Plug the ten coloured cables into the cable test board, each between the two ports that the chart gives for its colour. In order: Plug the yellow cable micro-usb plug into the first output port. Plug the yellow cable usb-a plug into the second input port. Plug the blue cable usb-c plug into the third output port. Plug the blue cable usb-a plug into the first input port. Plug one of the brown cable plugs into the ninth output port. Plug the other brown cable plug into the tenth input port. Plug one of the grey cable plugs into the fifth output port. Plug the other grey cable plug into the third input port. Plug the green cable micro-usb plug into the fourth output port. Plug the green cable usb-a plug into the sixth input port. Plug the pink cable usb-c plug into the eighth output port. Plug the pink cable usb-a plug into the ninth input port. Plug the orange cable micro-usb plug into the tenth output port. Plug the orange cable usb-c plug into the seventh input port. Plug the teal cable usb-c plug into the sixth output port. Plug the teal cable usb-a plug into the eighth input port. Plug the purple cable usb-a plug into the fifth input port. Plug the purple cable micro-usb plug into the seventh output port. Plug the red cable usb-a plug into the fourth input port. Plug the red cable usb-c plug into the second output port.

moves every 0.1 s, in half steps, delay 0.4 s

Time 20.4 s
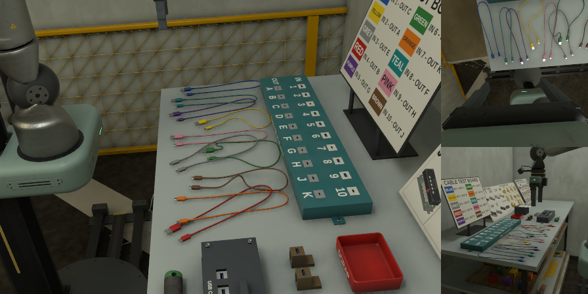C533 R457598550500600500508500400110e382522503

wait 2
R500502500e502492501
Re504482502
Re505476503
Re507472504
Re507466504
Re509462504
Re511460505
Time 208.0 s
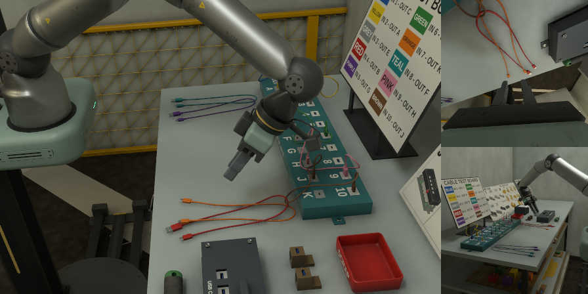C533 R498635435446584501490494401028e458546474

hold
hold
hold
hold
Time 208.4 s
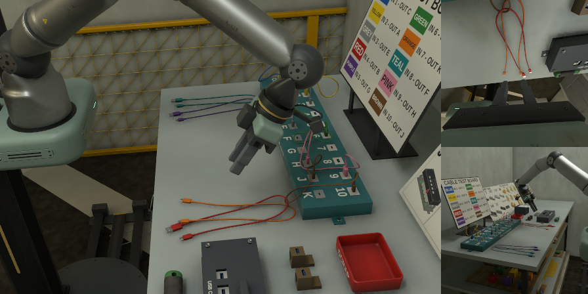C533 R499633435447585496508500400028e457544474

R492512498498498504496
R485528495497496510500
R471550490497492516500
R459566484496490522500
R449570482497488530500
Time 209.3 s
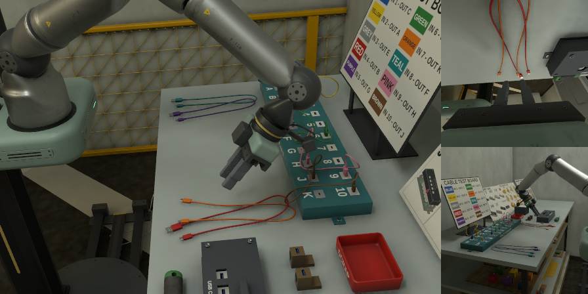C533 R490647432434574489516499401024e462553473

hold
R500500500500500500500
R501500498
hold
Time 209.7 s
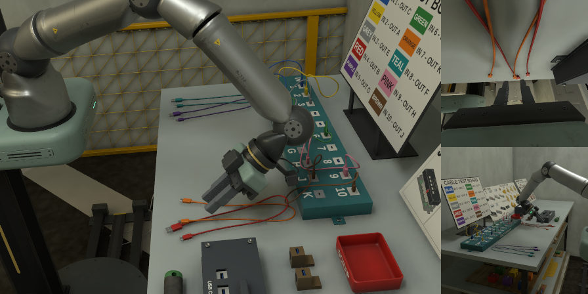C533 R484653430425565484520500402024e465559474

hold
hold
R487504498499502506496
R475510497498504513500
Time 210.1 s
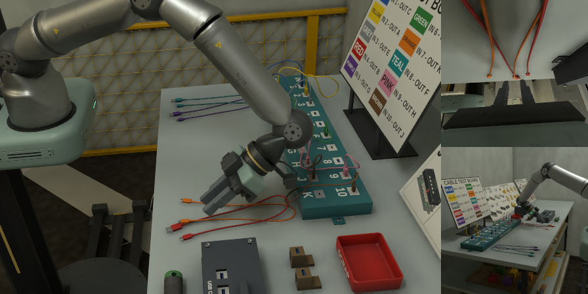C533 R483653430425565484520500402024e465559474

R461518492498506517500
R453522491497506521500
R463524493497504516500
R481524497498502508500
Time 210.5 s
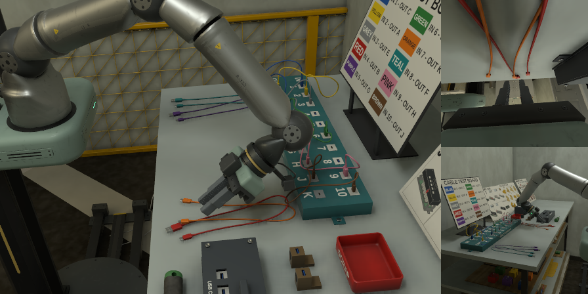C533 R481654429422561485519500402020e466561473

R492516498
R498510499
R500506500
hold
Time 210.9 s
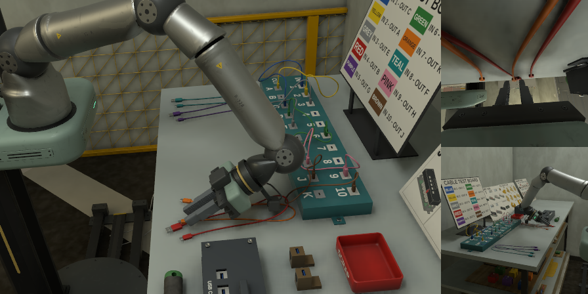C533 R473660428415552487516500401020e468567472

hold
R503500499
R504500500
hold
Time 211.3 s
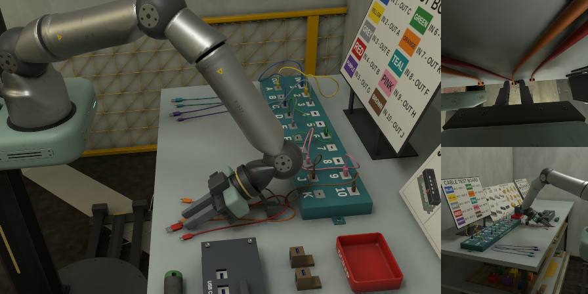C533 R473661428415552487516500401020e468568471

hold
hold
R500502500500500500480
hold
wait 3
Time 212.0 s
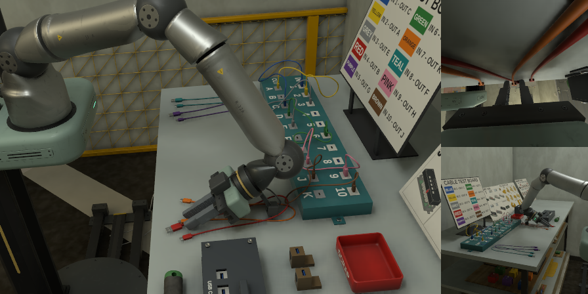C533 R474661428415552487516500401020e468568471

hold
R500490500
R501478498
R509456500501500494500
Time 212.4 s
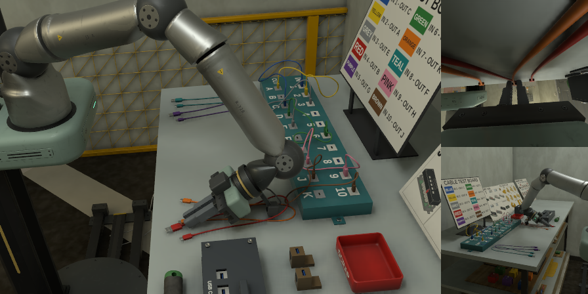C533 R474661428415552487516500401009e468568471

R521438502500500487500
R538422503502500474500
R556416503502498463500
R565420503502498454500
R574432503501498447500
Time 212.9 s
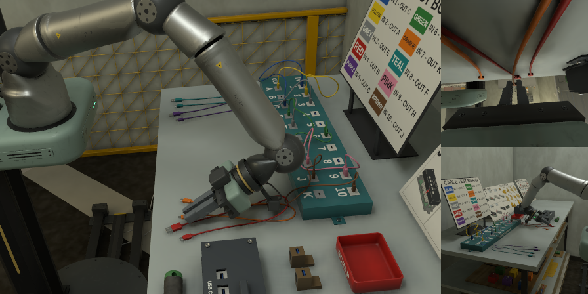C533 R476652428418556487516499401009e466561473

R585458504503498439500
R593482506502498432500
R598498504502496428500
R602502505504496424500
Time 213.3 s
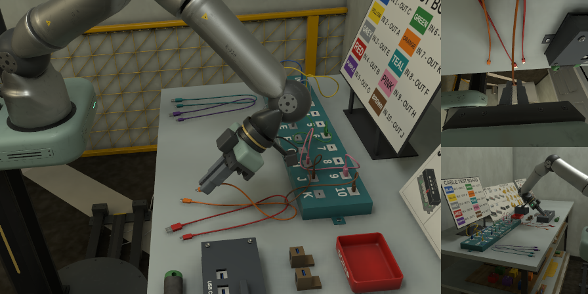C533 R490635429441580486516495401009e456543474

R604504506505496422500
R604504506502496423500
R600514505501498434500
R591526505502498445500
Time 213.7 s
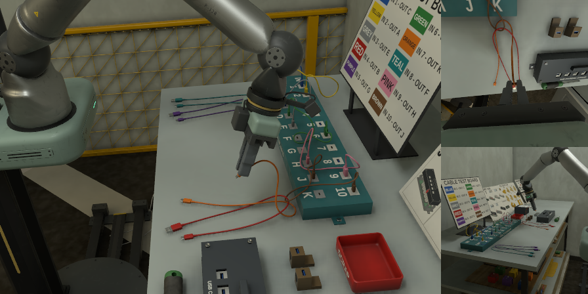C533 R511633430490599488515489402009e446532473

R579544507502498459500
R562552510501498471500
R538556518501498485500
R515552523501500494500
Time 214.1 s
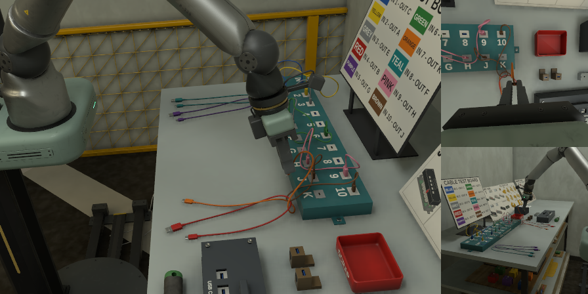C533 R530634431534593490511485402009e442531467

R503540526
R498528526
R498518517500500500500
R498514508
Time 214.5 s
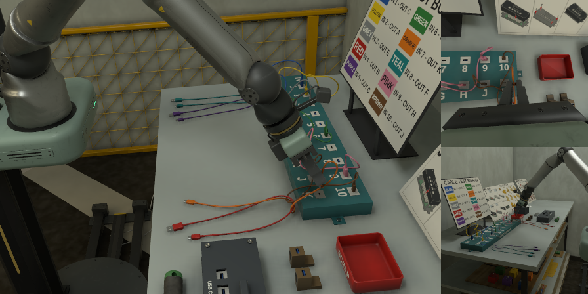C533 R542645434550586491509484402009e446538463

R498510504
R499508502
hold
hold
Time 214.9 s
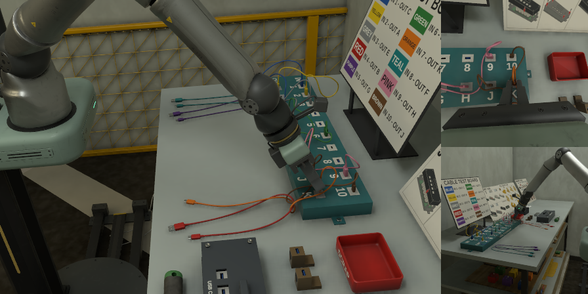C533 R542650438551585491509484402009e448539464

hold
hold
hold
R501504498
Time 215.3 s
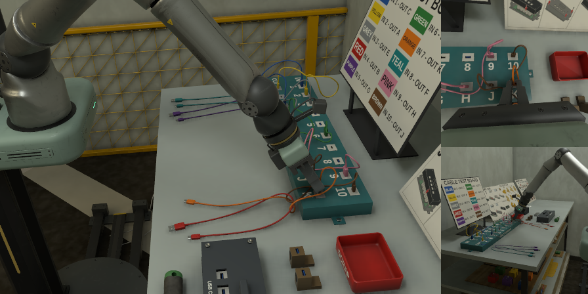C533 R542651439551585491509484402009e448539464

R504502497
R505502498
R507502499
R507502499
R506502501
R503502504500500496500
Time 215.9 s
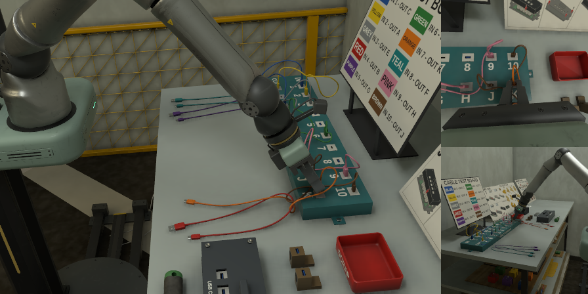C533 R542651439551586491509484402009e449540464

R500502504501500489500
R498504508506498487500
R497504510511498487500
R496506507515498483500
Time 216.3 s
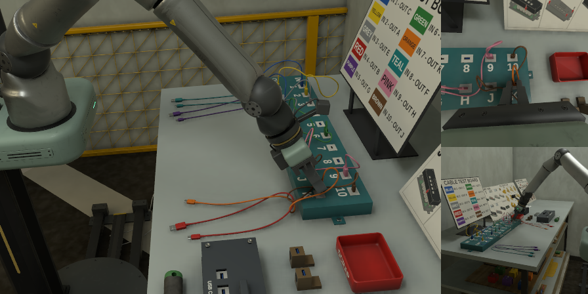C533 R543651439551586491509484402009e449540464

R496508505519498480500
R497508501520498487500
R500510500516498499500
R501510498510500503500
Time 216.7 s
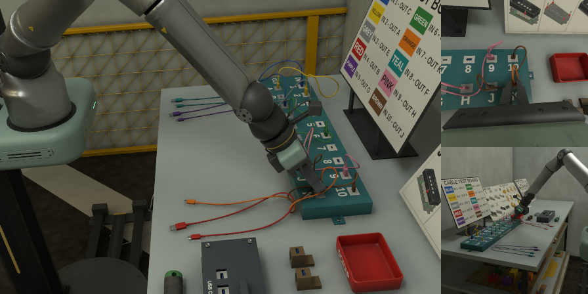C533 R542651439559580494507487401009e443541453

hold
R500510500501500503500
hold
hold
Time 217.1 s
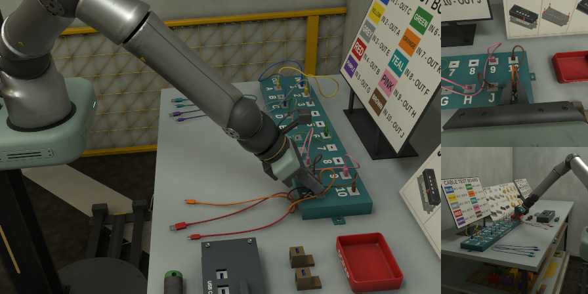C533 R542651438566575504508499400009e436547441

hold
hold
R503514499
R502518501500500504500
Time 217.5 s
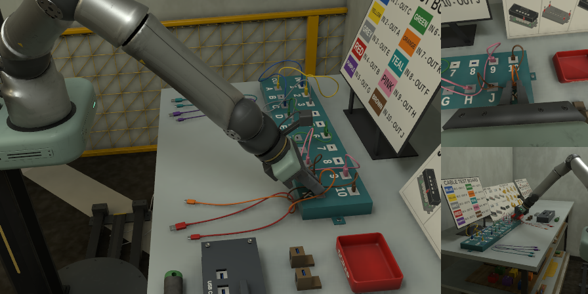C533 R542651438565575505508499400009e436547441

R502520501
R504522502500500504500
hold
hold
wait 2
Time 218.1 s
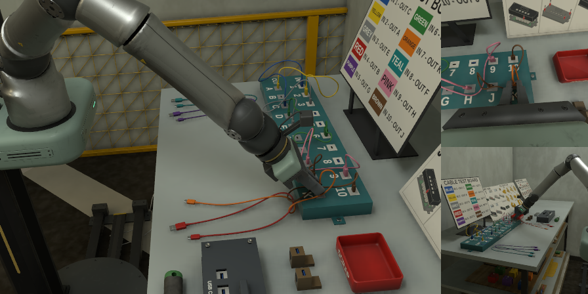C533 R542652438565576504508499400009e437547442

hold
R502512501
R502506501502500501500
R500502500501500498500
R500498500
R500496500
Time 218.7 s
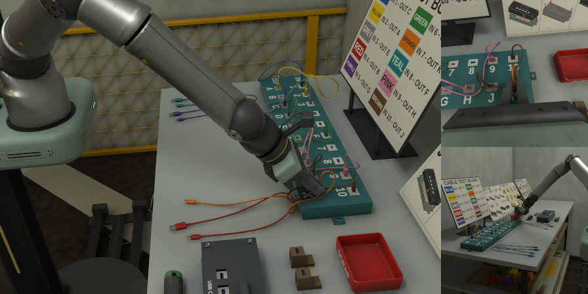C533 R542652438564576504508499400009e438547442

hold
hold
hold
hold
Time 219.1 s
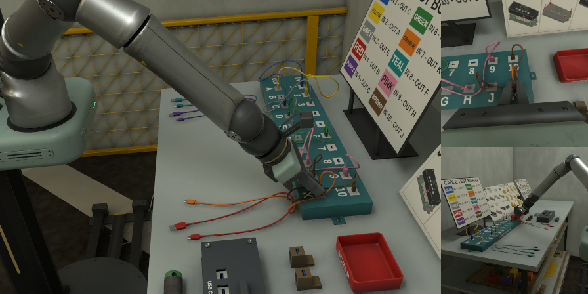C533 R542652438565576505508500400009e437547442

R500498500501500498516
R500500500
hold
R499502502
R496494500
R494484499
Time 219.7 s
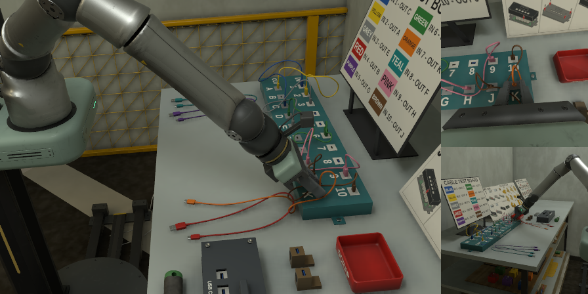C533 R542652438565576505508500400025e437547441

R487468498
R480454499
R471444499503500508500
R462442501507502521500
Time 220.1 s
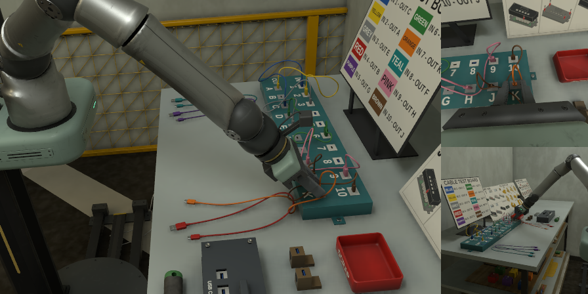C533 R541650438565576505508500400025e436546441

R447442503513506537500
R436444504519510552500
R425454503521514562500
R419470502522516569500
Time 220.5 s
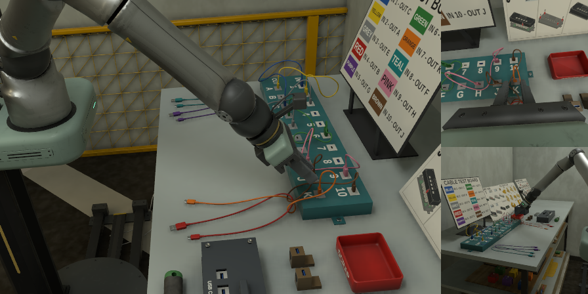C533 R534637438557582507506504400025e430536447

R416494503519520574500
R418520504517520575500
R420538505512520575500
R419548502509520573500
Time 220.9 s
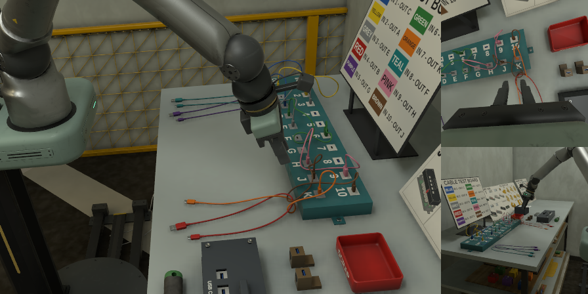C533 R519629439522596516492518402025e433528459

R422558504507516572500
R427564504507512568500
R437566502505506558500e549592482
R446562500506502547500
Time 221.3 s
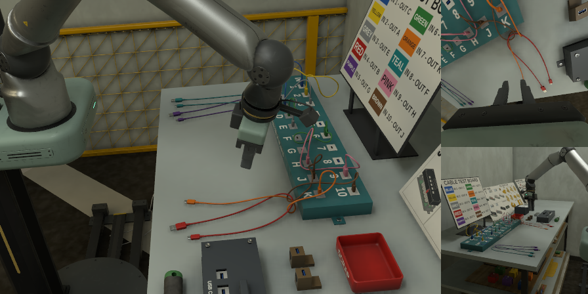C533 R502635440472593526467516407025e445539459

R463550502504500533500
R479532503503500521500
R488514501
hold
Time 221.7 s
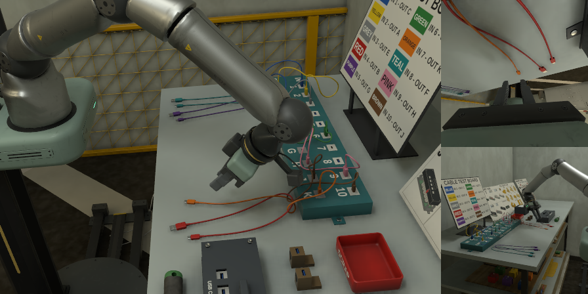C533 R487651440435569532457502410025e456559456

hold
hold
hold
R496500503499492502500
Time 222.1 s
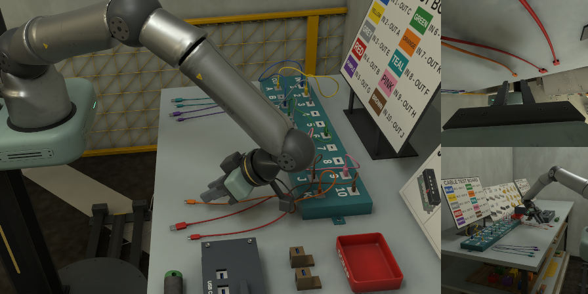C533 R485653441431564533457500410025e459565455

R490500506500484504500
R483498512503476508500
R476500513504470511500
R471510513503474508500
R470520512502482505500
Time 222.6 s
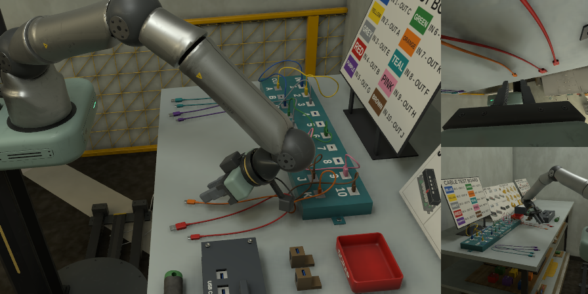C533 R484653441429564530461499408025e460564457

R475524506
R487526505501498503500
R495522502
R500514500
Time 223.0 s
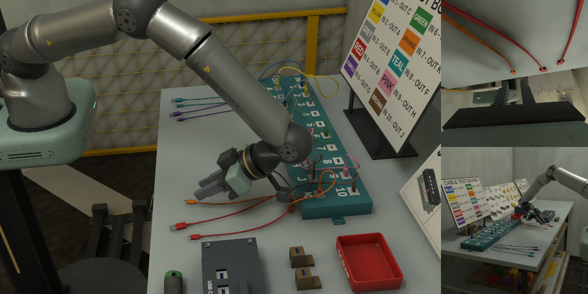C533 R478655444420558516480500402025e461562461

hold
hold
hold
R500500500500500500497
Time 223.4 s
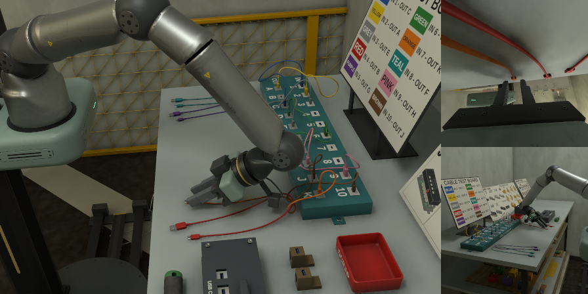C533 R476660444419557515481500402025e462565461

R500500500500500500496
R500500500500500500497
hold
R500500500500500500497
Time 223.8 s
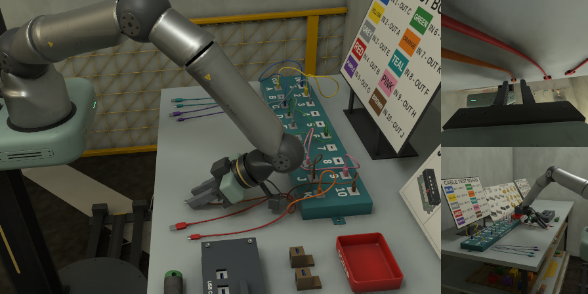C533 R476660444419557515481500402021e462565461

hold
R500500500500500500497
hold
R500500500500500500497
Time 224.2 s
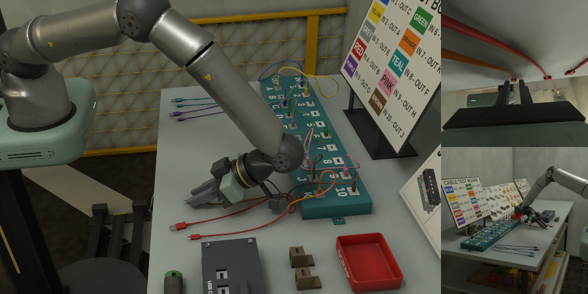C533 R476660444419557515481500402016e462565461

hold
R500500500500500500497
hold
R500502500
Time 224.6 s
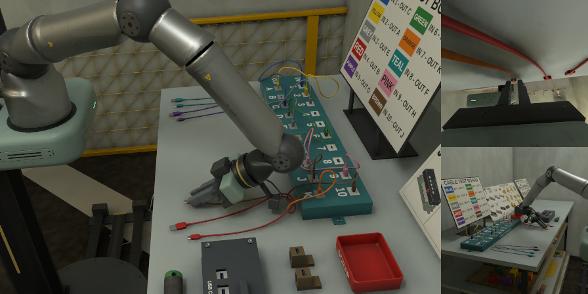C533 R476660444419557515481500402011e462565461

R500506500
R500510500
R500514500
R500516500
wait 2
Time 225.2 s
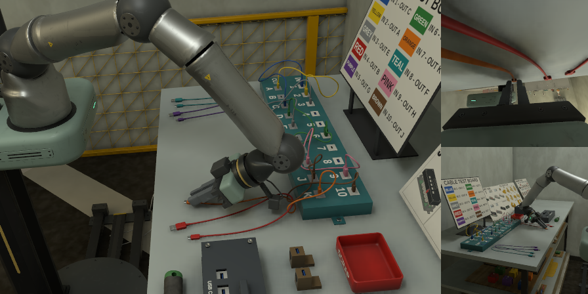C533 R476660444419557516481500402010e462565461

R499512502
hold
hold
R499512502500500496495
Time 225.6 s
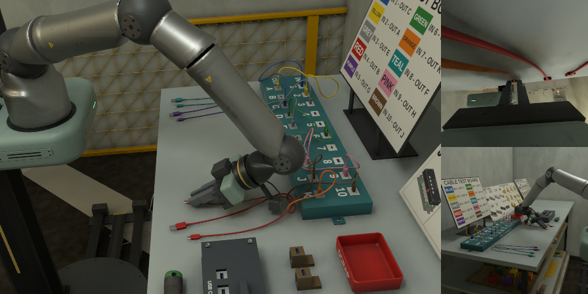C533 R476661444419556516481500402010e462566460

hold
R499512502501500498500
hold
hold
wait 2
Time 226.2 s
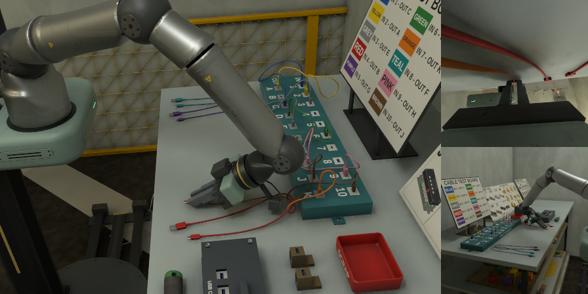C533 R476661444419557515481500402010e462566461

R499500502
R501486503500500496500
R511460505499500493500
R525436508500498487500
R543424517500496478500
R560418523498496468500
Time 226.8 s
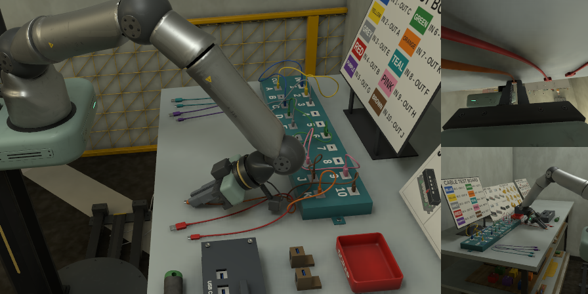C533 R476660444420558515481500402010e462564461

R574420527499494462500
R582428529498492454500
R595452533496490445500
R607476537495488437500
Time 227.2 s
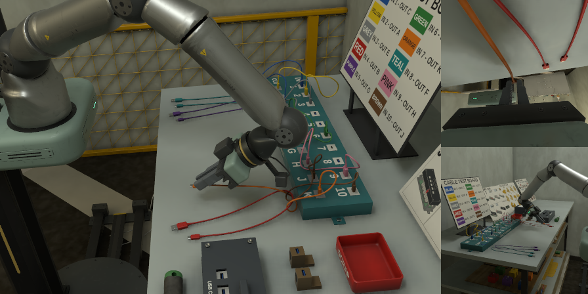C533 R485644448430570513484502401010e457550465

R620494541492486429500e468454520
R626502544490486426500
R626504544488484425500
R626504542484484428500
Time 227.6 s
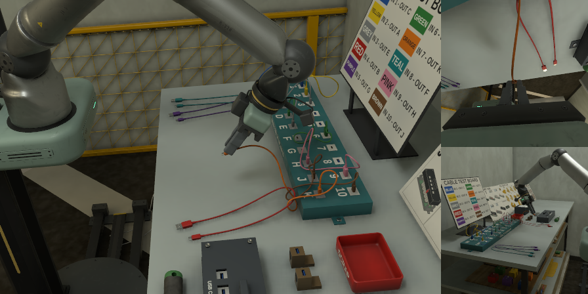C533 R502633454457590508491504400010e450537471

R618512540485486439500
R606524539488490452500
R588538534493494465500
R568546533494496477500
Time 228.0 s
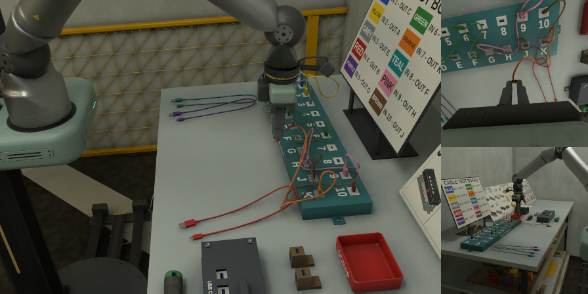C533 R529633463509600498504498400010e446530477

R541552529495498487500
R519552529496498494500
R505540527
R499530524500500500500
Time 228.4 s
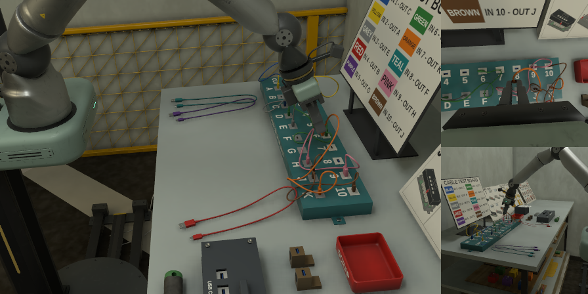C533 R551638472541591492508488401010e453536483

R497520516
R497516510
R500510504
R500506500
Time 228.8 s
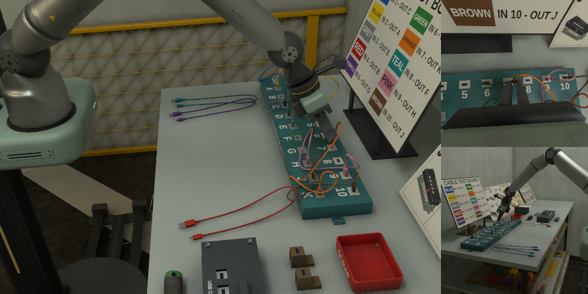C533 R555647478545589491509485401010e458540488

hold
hold
hold
hold
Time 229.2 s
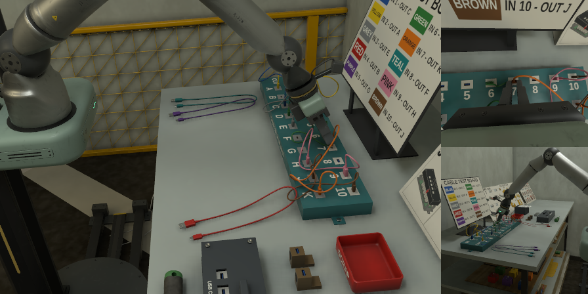C533 R555650480545589491509486401010e458540489

hold
R502504501
R504502502
R506502501
R508502502
R506502501
R506502501
R501502503500500496500
